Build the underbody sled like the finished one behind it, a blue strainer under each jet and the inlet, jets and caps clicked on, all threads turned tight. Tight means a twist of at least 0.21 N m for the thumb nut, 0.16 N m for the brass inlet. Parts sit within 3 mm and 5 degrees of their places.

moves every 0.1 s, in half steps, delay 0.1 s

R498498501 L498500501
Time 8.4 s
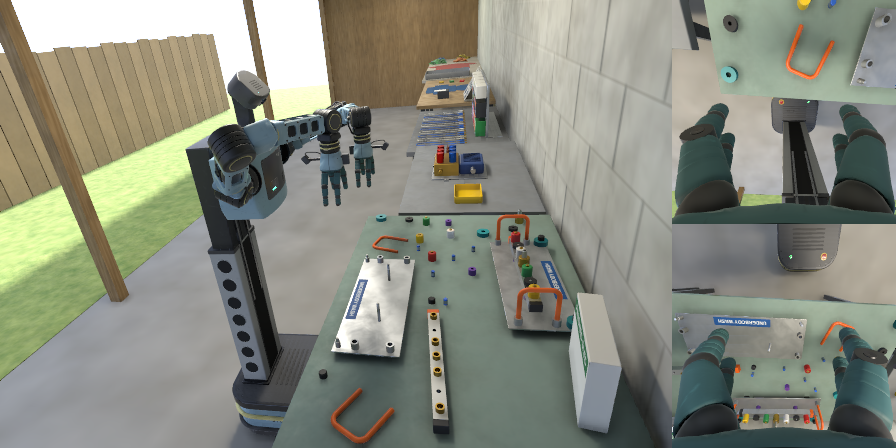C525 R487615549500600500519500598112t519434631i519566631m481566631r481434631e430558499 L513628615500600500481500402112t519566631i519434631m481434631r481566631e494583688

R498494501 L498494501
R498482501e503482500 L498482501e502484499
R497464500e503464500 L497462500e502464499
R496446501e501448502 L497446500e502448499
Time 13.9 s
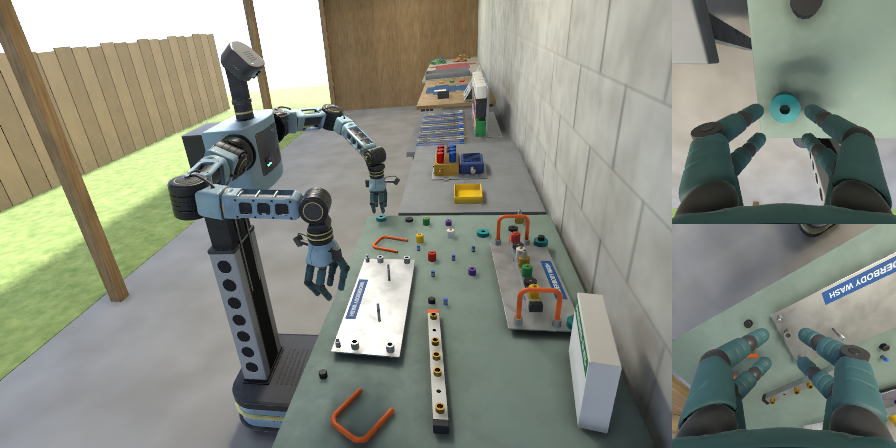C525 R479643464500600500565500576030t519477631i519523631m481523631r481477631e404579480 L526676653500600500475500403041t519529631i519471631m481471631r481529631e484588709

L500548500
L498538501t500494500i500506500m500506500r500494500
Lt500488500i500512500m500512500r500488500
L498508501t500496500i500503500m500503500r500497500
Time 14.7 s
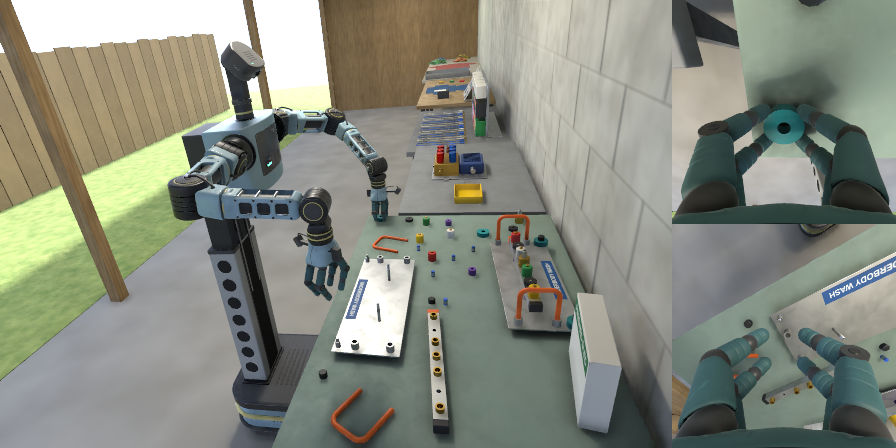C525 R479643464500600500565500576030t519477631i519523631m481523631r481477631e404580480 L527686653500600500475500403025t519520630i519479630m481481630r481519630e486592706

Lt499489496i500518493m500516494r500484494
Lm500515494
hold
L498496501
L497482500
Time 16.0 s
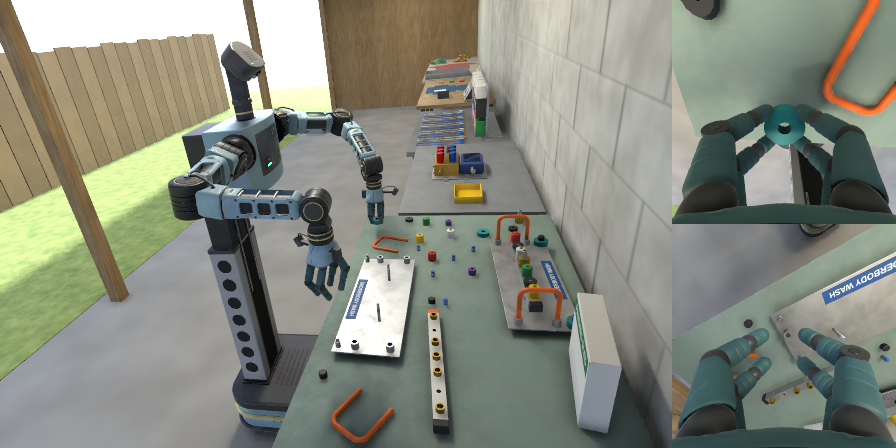C525 R479643463500600500565500576030t519477631i519523631m481523631r481477631e405579480 L520675622500600500482500402021t520519630i519482630m481484629r481517629e495591692

L462476340498490501500i501518492m501515494r501484494
L462476340499490498500i501518493m501515494r501484494
L462474340499488498500t499487495i501521491m501518493r501481492
L461474341499488498500t499485494i501524489m501521491r501478490
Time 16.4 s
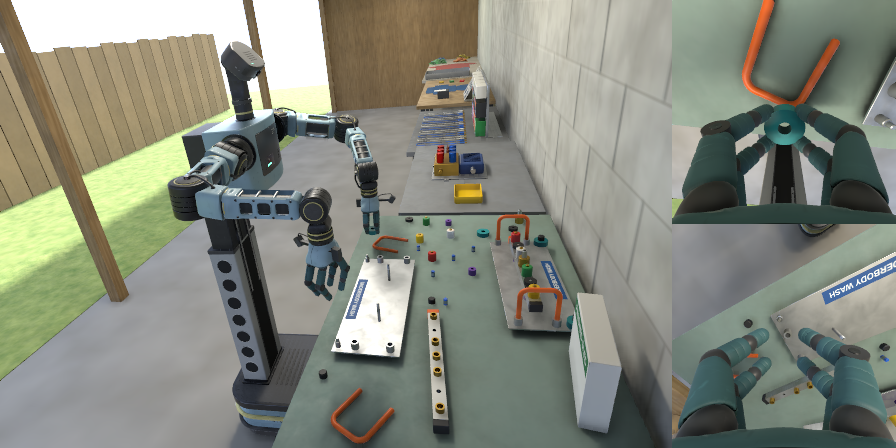C525 R479643464500600500565500576030t519477631i519523631m481523631r481477631e404580480 L513671594500600501488501401020t520519630i519482630m481484629r481517630e500593669

L463476347497488500500t499483493i501527487m501524489r501475488
L468482366i501527487m501523489r501475488
L474492392497492500500t498483493i501527487m501523489r501476488
L483508431i501526487m501523489r501476488
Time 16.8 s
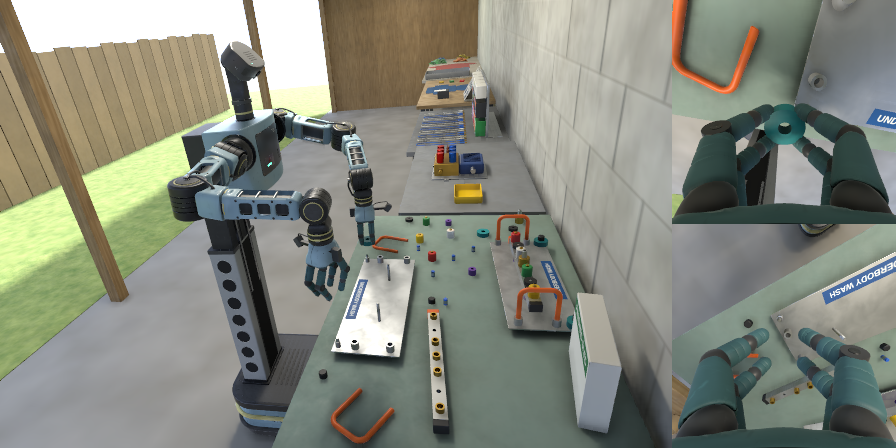C525 R479643463500600500565500576030t519477631i519523631m481523631r481477631e404580480 L507668568499600501495501400019t520518629i519482630m481484629r481516629e496595644

L492520468
L498522494
L500516503t498486494i501523489m501520491r501479490
L501510504499500498500t498490497i501518493m501514495r501485494
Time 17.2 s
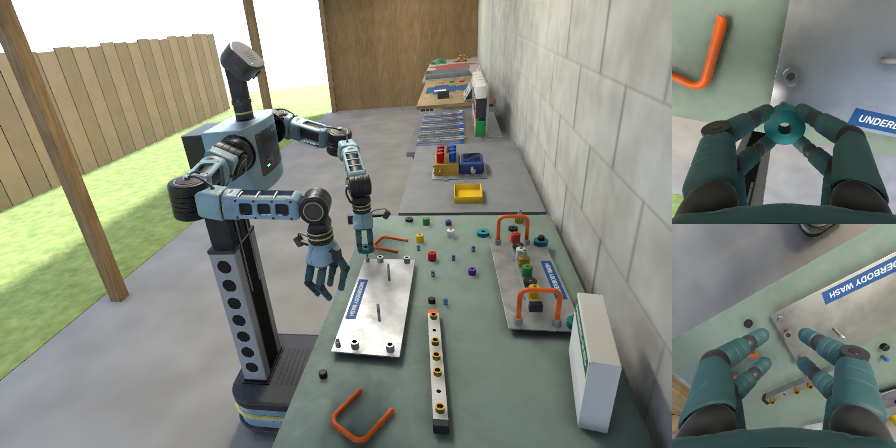C525 R479643464500600500565500576030t519477631i519523631m481523631r481477631e404580480 L506671561499600500497500400019t520518629i519482630m481484629r481517629e492597635

L500506503i501518493m501514495r501485494
Lt498489496i501518493m501515494r501485494
Li502518493m502515494r502484494
Lt499489496i502518493m502515494r502484494
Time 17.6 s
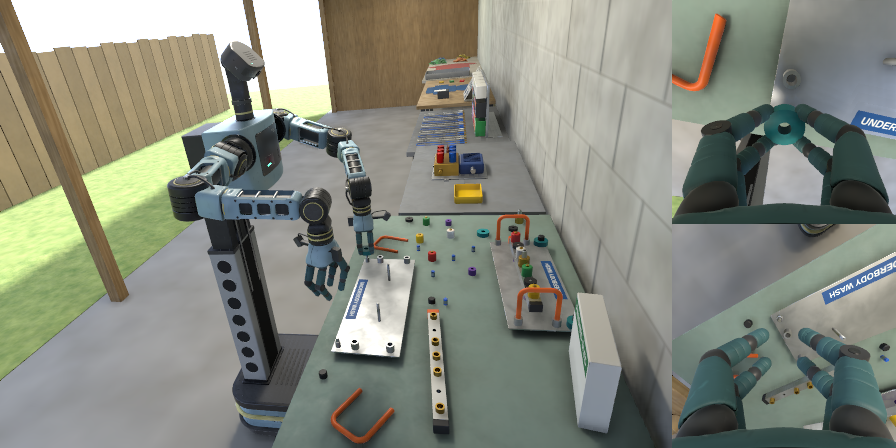C525 R479643463500600500565500576030t519477631i519523631m481523631r481477631e404580480 L506672561500600500497500400020t519518630i519482630m481483630r481517630e492597635

Li502518492m502515493r502484493
Li502518492m502516493r502484493
Li502518492m502516493r502484493
Li502518492m502516493r502484493
Li502518492m502516493r502484493
Li502518492m502516493r502484493
Li502518492m502516493r502484493
Li502518492m502516493r502484493
Li502518492m502516493r502484493
Li502518492m502516493r502484493
Li502518492m502516493r502484493
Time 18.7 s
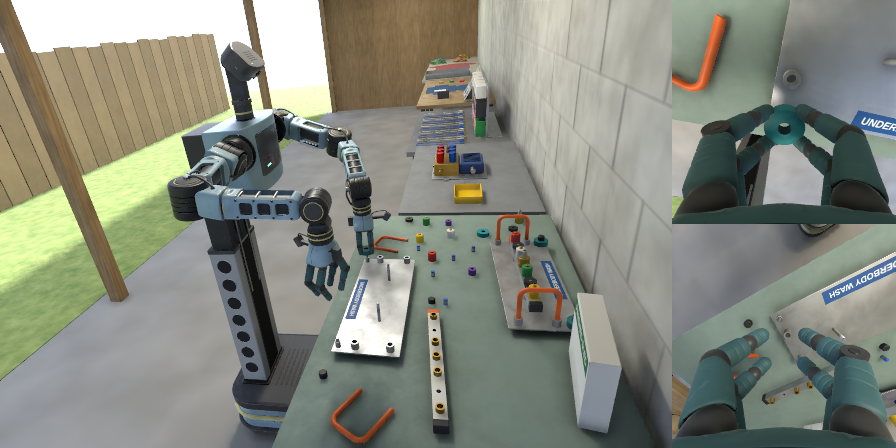C525 R479643463500600500565500576030t519477631i519523631m481523631r481477631e404580480 L506672561500600500497500400020t519518630i519482630m481483630r481517630e492597635

Li502518492m502516493r502484493
L498502504i502518492m502516493r502484493
L498508504i502518492m502516493r502484493
L498514504i502518492m502516493r502484493
L500518503i502518492m502516493r502484493
L500518503i502518492m502516493r502484493
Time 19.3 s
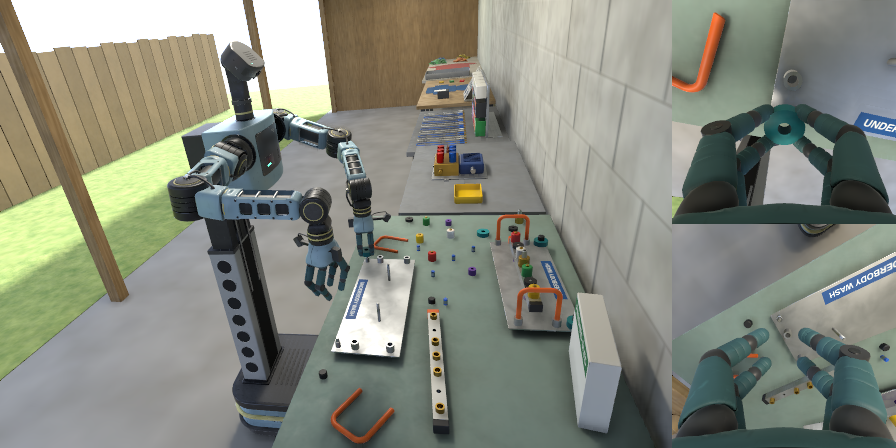C525 R479643463500600500565500576030t519477631i519523631m481523631r481477631e404580480 L506674562500600500497500400020t519518630i519482630m481483630r481517629e491598635

L500518503i502518492m502516493r502484493
L497516503i502518492m502516493r502484494
L497516503i502518492m502516493r502484494
L497512503i502518492m502516493r502484494
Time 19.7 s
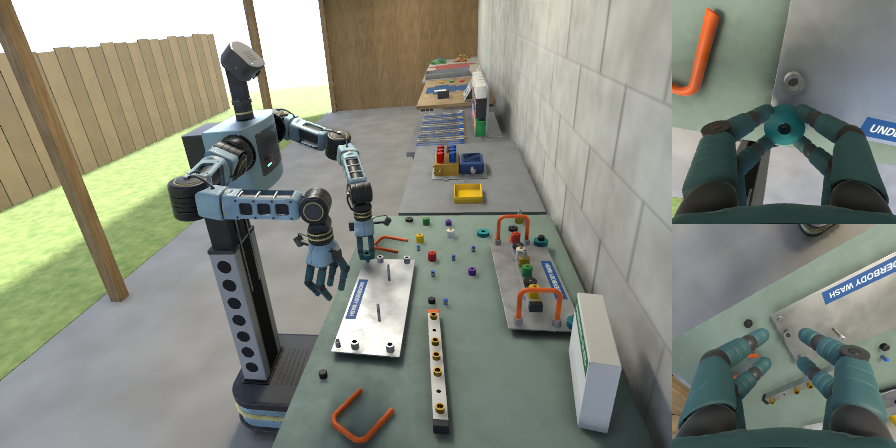C525 R479643463500600500565500576030t519477631i519523631m481523631r481477631e404580480 L506677562500600500497500400020t519518630i519482630m481483630r481517630e490600634

Li502518492m502516493r502484493
Li502518492m502516493r502484493
Li502518492m502516493r502484493
Li502518492m502516493r502484494
Li502518492m502516493r502484494
L500500503i502518492m502516493r502484494
L500506503i502518492m502516493r502484493
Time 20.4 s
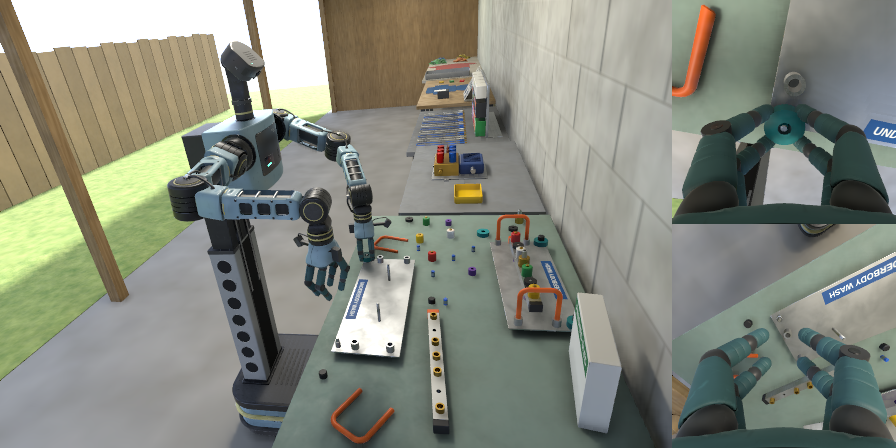C525 R479643463500600500565500576030t519477631i519523631m481523631r481477631e404580480 L506678562500600500497500400020t519518630i519482630m481483630r481517630e490600634

L497512503i502518492m502516493r502484493
L497514503i502518492m502516493r502484493
L497512503t499495498i501509497m501508497r501492497
L500506503t500501500i500501500m500501500r500501500
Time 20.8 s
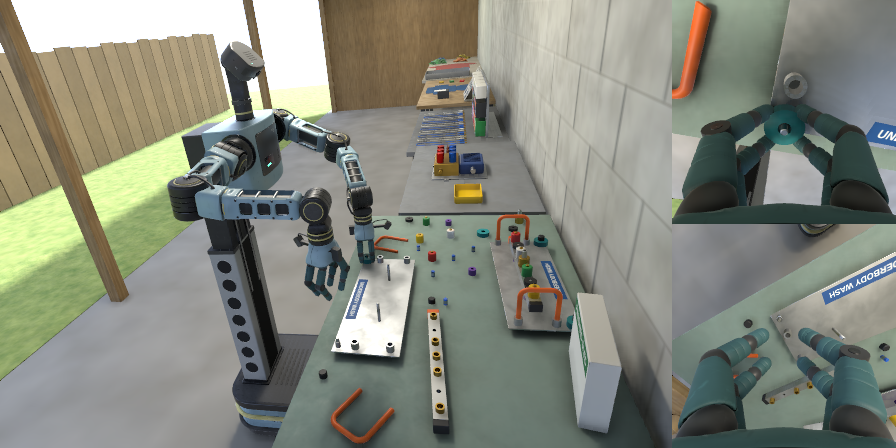C525 R479643463500600500565500576030t519477631i519523631m481523631r481477631e404580480 L506680562500600500497500400020t519518630i519482630m481483630r481517629e489601633

Lt500502500i500498500m500498500r500502500
Lt500504500i500496500m500496500r500504500
L497490503t500504500i500496500m500496500r500504500
L497472503m500497500
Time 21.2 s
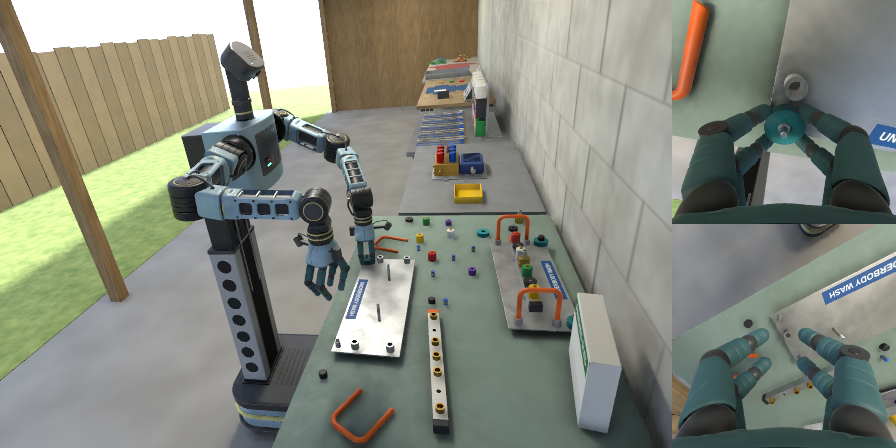C525 R479643463500600500565500576030t519477631i519523631m481523631r481477631e404580480 L506681562500600500497500400027t519522630i519479630m481480630r481521630e489602633

L500442513500498500500t500499500i500499500r500500501
L503408529500494500500t500499501m500498501r500500501
L506398565500486500500t499500501i500499501m500498501r500501501
L513412608500476500500t499501501m500498501
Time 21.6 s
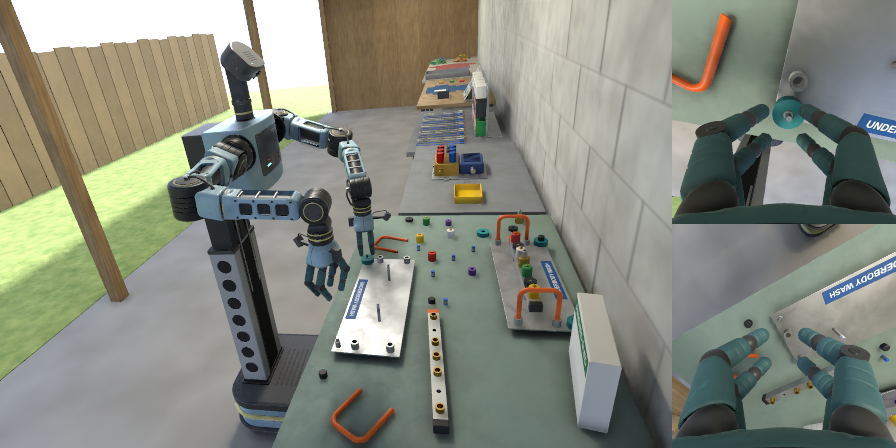C525 R479643463500600500565500576030t519477631i519523631m481523631r481477631e404580480 L506670564500600499499499400029t519523630i519477630m481478630r481523631e492598637

L518438643500470500500
L521456661501466502500t500501500i500499500m500499500r500501500
L520468667501464502500
L521472668503462503500
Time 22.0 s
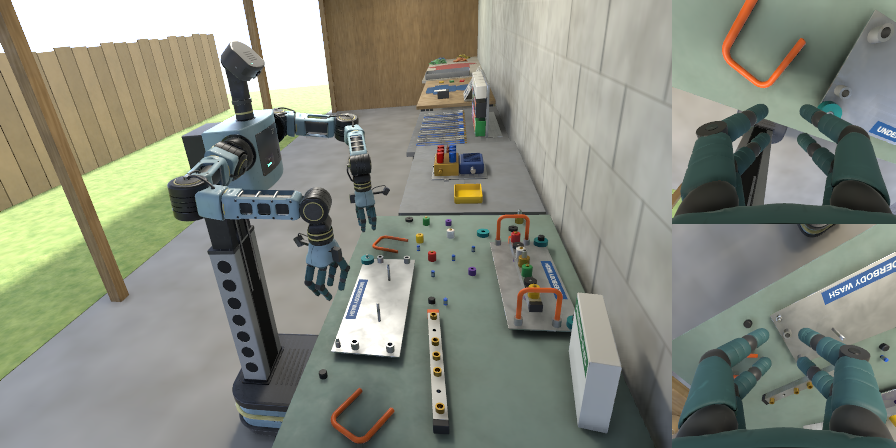C525 R479643464500600500565500576030t519477631i519523631m481523631r481477631e404580480 L510660587501600499516499401032t519524631i519476631m481476631r481524631e500590659

L521472668503462503500
L521472668503462503500e462472647
L521474668501462502500e449470640
L521474668501462502500
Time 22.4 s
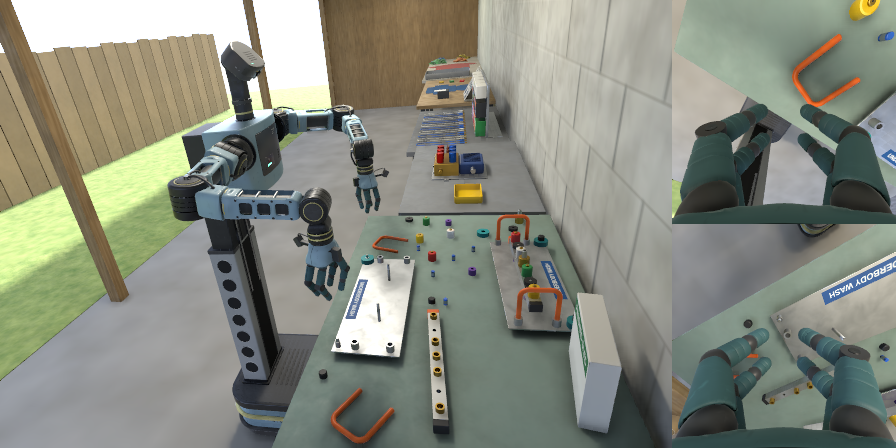C525 R479643463500600500565500576030t519477631i519523631m481523631r481477631e404580480 L514655615500600499538499407033t519524631i519475631m481476631r481524631e497586687

L521474668503462500500
L520474670503464500500
L520474670501464502500
L521474668501462502500
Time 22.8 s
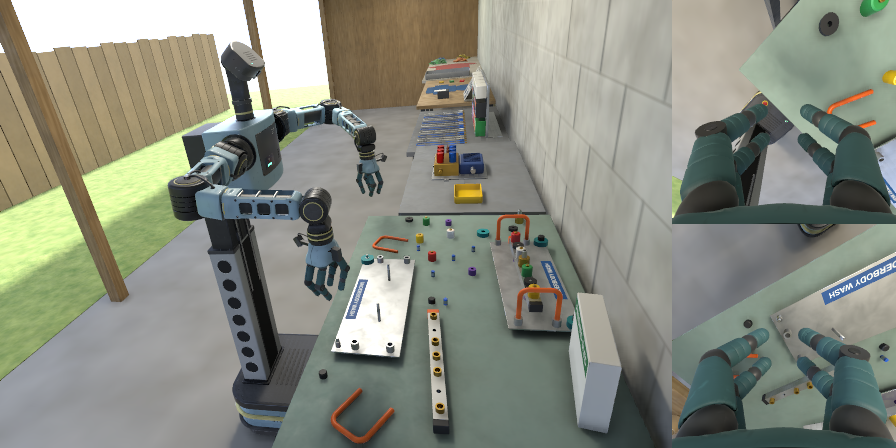C525 R479643464500600500565500576030t519477631i519523631m481523631r481477631e404580480 L518650644501600499557499418033t519524631i519475631m481476631r481524631e485582709

L523474670501462502500
L523474670503462500500
L523474670503462500500
L521474668503462500500
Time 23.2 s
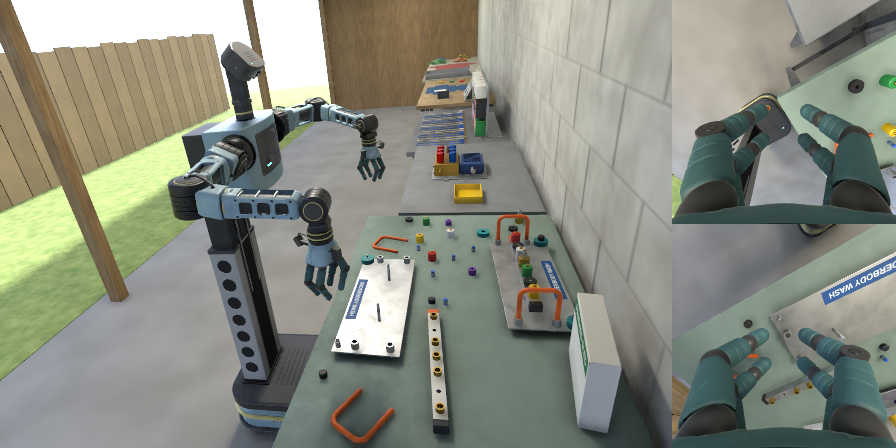C525 R479643464500600500565500576030t519477631i519523631m481523631r481477631e404580480 L523646672500600499574499432033t519524631i519475631m481476631r481524631e468581724

L521474668501462502500
L522474666501464502500
L519476653503466500500
L515482632503472500500
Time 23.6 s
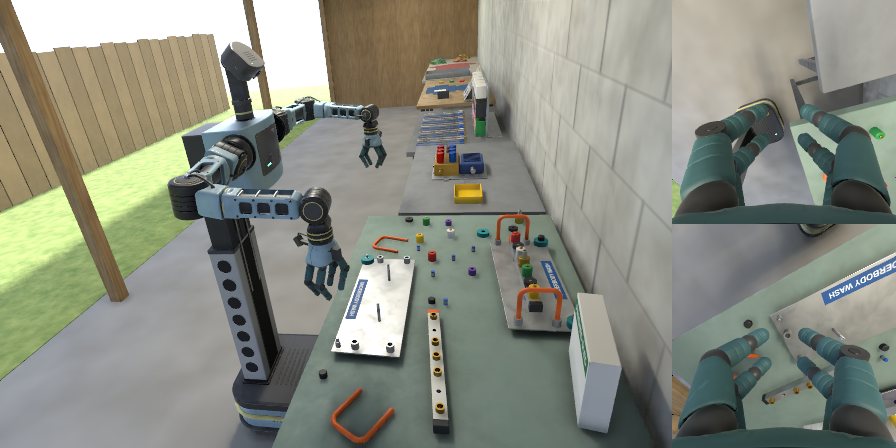C525 R479643464500600500565500576030t519477631i519523631m481523631r481477631e405580480 L527641700500600499587499450033t519524631i519475631m481476631r481524631e456580729

L510494598502478499500
L507512559
L502518527
L499514508503498500500
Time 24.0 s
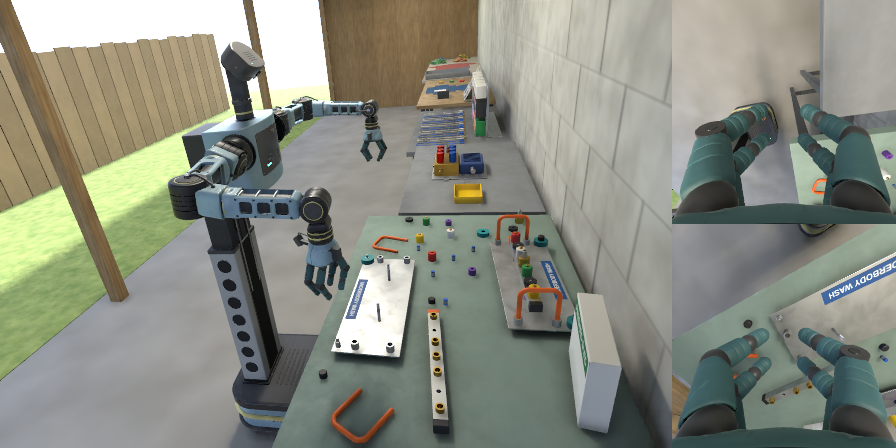C525 R479642464500600500565500576030t519477631i519523631m481523631r481477631e405579480 L529641716500600499592499461033t519524631i519475631m481476631r481524631e453580730

hold
hold
hold
R496498498
R494496489499498498500
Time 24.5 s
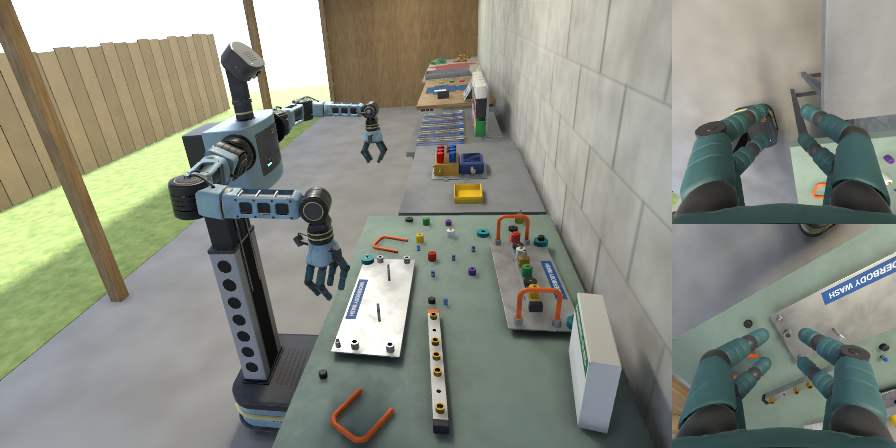C525 R479643464500600500565500576030t519477631i519523631m481523631r481477631e405579480 L529642716500600500592500461033t519524631i519475631m481476631r481524631e454580730

R490492472497494500500
R484490451496488498500
R477488434496480498500
R472492425496474498500e494530502 Le502498499
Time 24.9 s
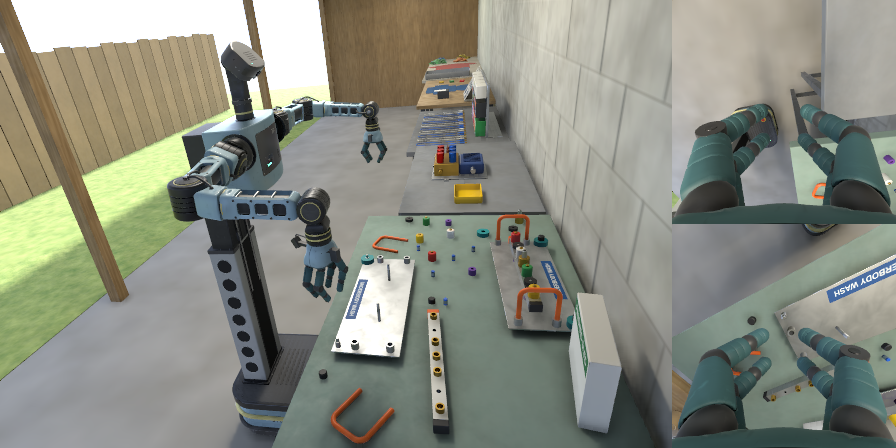C525 R478642460501600499563500578030t519477631i519523631m481523631r481477631e404581480 L529642717500600500592500461033t519524631i519475631m481476631r481524631e454580730

R472496425496466498500e501536502
R478500432497462500500e508542504
R484506446498458501500e518542503 L498500501
R493508457501456504500e529538504
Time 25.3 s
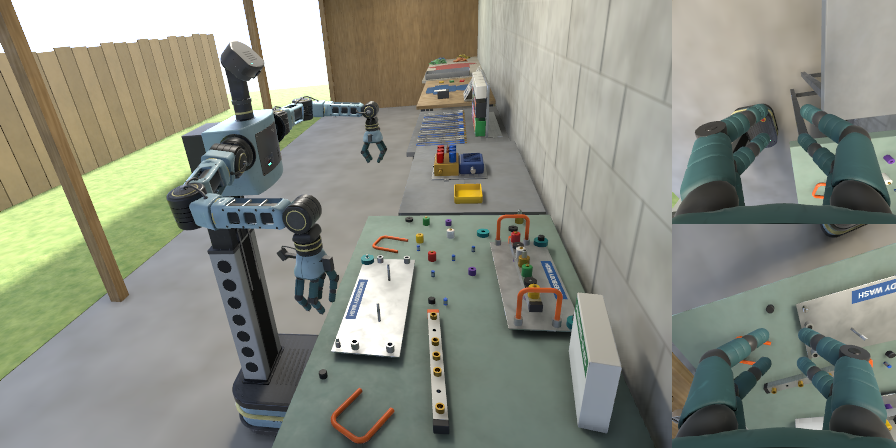C525 R474641447503600498548501588030t519477631i519523631m481523631r481477631e403586481 L529642716500600500592500461033t519524631i519475631m481476631r481524631e454580730

R502508470501456504500e532532505
R508504481501462504500
R510502490500468503500
R506500495500478503500
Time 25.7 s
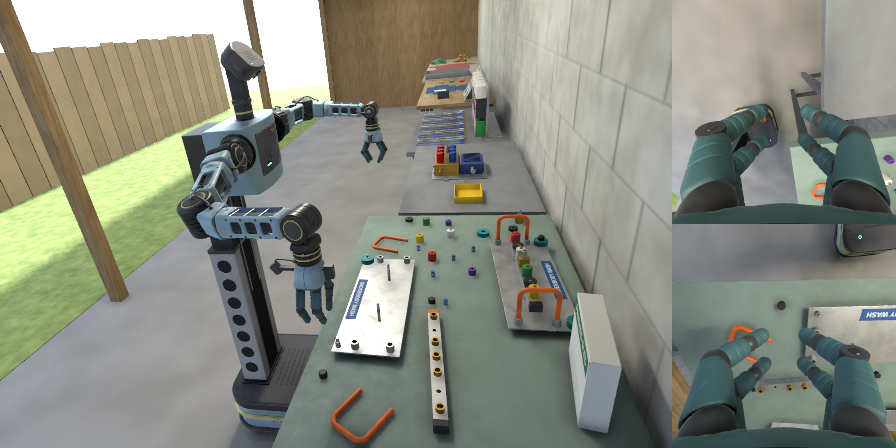C525 R474642441501600500524500597030t519477631i519523631m481523631r481477631e408592481 L529642717500600500592500461033t519524631i519475631m481476631r481524631e454580730

hold
hold
hold
hold
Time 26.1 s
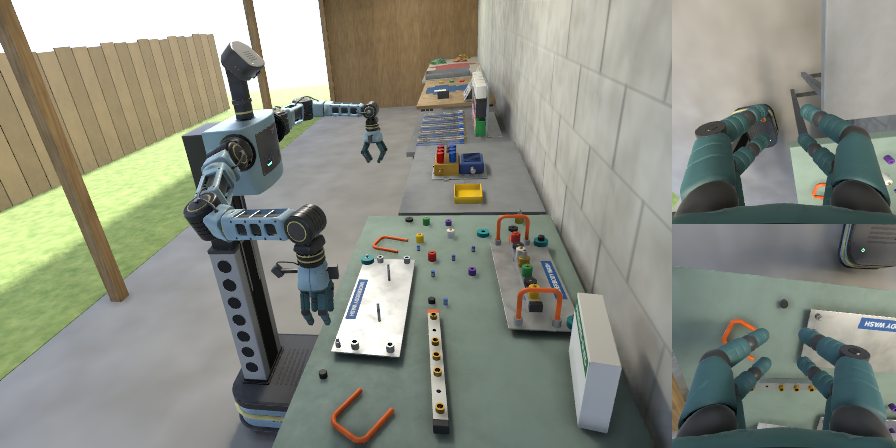C525 R475642440500600500514500599030t519477631i519523631m481523631r481477631e411594482 L529642717500600500592500461033t519524631i519475631m481476631r481524631e454580730

hold
hold
hold
R497500500
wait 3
R498510501
R498528501
R498558501
R498586501
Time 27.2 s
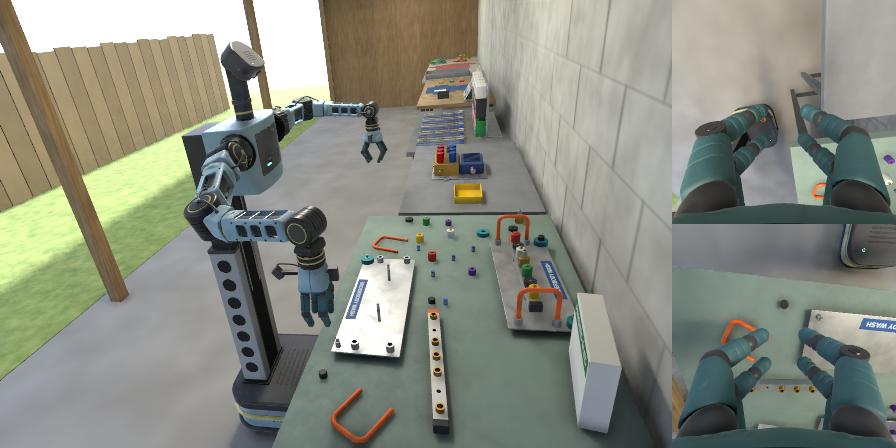C525 R475644440499600500515500599030t519477631i519523631m481523631r481477631e411595482 L529642717500600500592500461033t519524631i519475631m481476631r481524631e454580730

R498606501500500497500
R497614500
R498602501
R498584501
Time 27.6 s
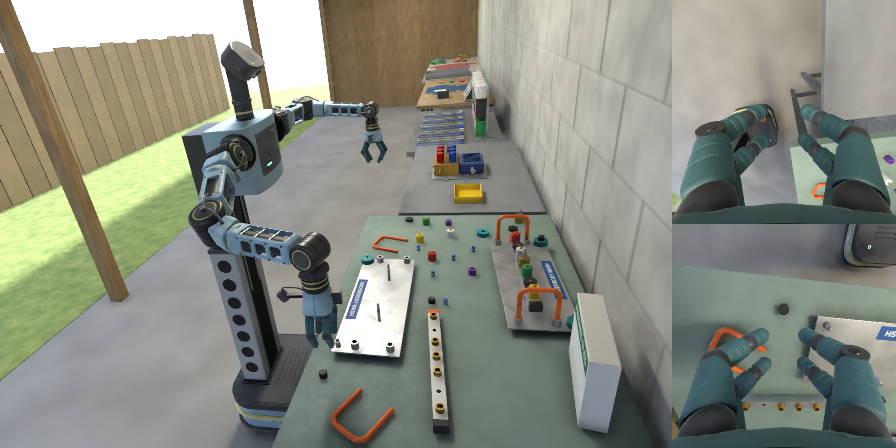C525 R475661440500600500515500599030t519477631i519523631m481523631r481477631e412600483 L529642717500600500592500461033t519524631i519475631m481476631r481524631e454580730

R498560501
R498538501
R498518501
R498506501
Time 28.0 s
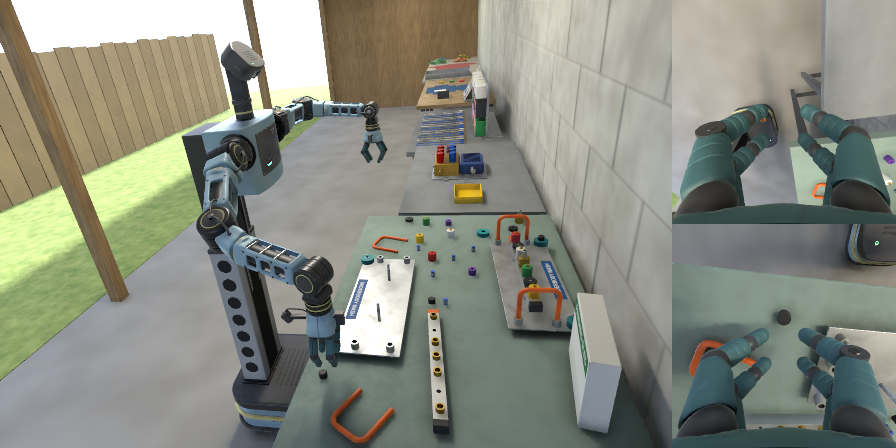C525 R475673440500600500515499599030t519477631i519523631m481523631r481477631e415605485 L529642717500600500592500461033t519524631i519475631m481476631r481524631e454580730

hold
hold
hold
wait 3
R496512501
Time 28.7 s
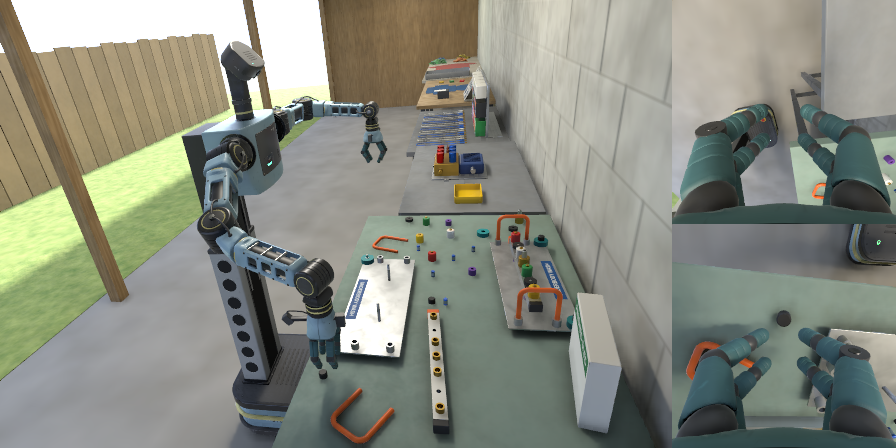C525 R475674440501600500515500599030t519477631i519523631m481523631r481477631e415606486 L529642717500600500592500461033t519524631i519475631m481476631r481524631e454580730

R496528501
R497546503
R497552503
R497546503
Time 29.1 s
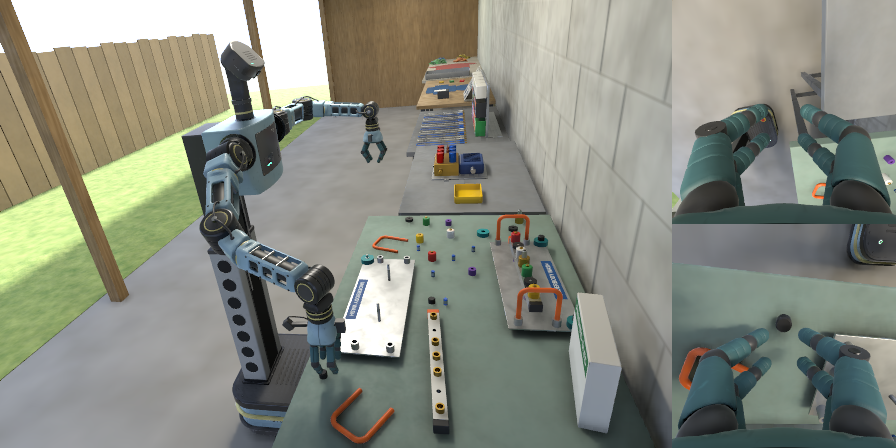C525 R475680440501600500515500599030t519477631i519523631m481523631r481477631e416607486 L529642717500600500592500461033t519524631i519475631m481476631r481524631e454580730

R497536503t500505500i500495500m500495500r500505500
R498520501
Rt500505500i500495500m500495500r500505500
Rt500505500i500495500m500495500r500505500
